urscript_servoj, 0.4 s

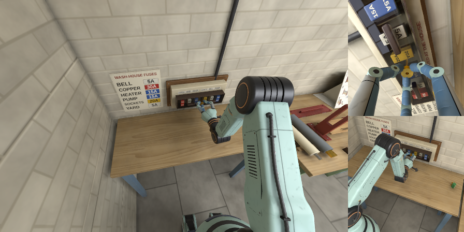R joints 7 47 117 -17 -82 -125, 637 -3 991, 98 19 1, -14 77 -62, 18, tips 0 -14 145, 15 9 146, -17 11 146. Torso joints 286. Base. Head -3 48. Camera 50 206 1535, 67 -3 -75, -4 -100 0
servoj([0.1147, 0.8133, 2.0451, -0.3036, -1.4369, -2.1850])
rq_move(223)
set_thumb([0.000, -0.014, 0.145])
set_index([0.015, 0.009, 0.146])
set_middle([-0.017, 0.011, 0.146])
set_torso([0.286])
set_base([0.000, 0.000, 0.0000])
set_head([-0.0437, 0.8424])

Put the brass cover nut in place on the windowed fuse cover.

servoj([0.0917, 0.8350, 2.0395, -0.2481, -1.4742, -1.2455])
rq_move(251)
set_thumb([-0.002, -0.004, 0.140])
set_index([-0.006, 0.004, 0.135])
set_middle([0.010, -0.003, 0.127])
